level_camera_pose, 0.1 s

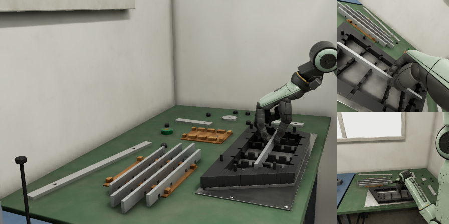R 283 357 1056, -1 100 -1, -90 -1 43, 4, tips 20 44 148, 31 67 150, 8 67 150, -14 52 67. Base. Camera 417, -1 25 97, 100 4 0
R571589514499600499410499543004t500500500i500500500m500500500r500500500 B500500500

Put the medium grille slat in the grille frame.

R571589514499600499410499543005i500500499m500501500r500499500
